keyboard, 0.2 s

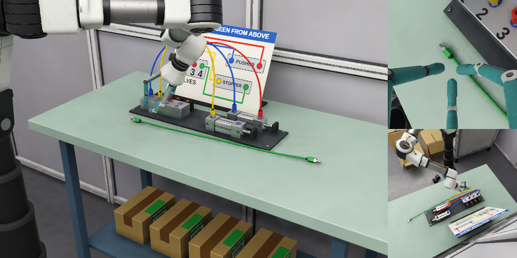R -166 686 1567, -51 82 26, 79 57 -23, 18, tips 0 -20 199, 11 7 200, -12 6 199. Base. Camera 759, -1 44 90, 100 3 0

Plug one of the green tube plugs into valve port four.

> a6 f9 w3 k2 e4 j3 x1
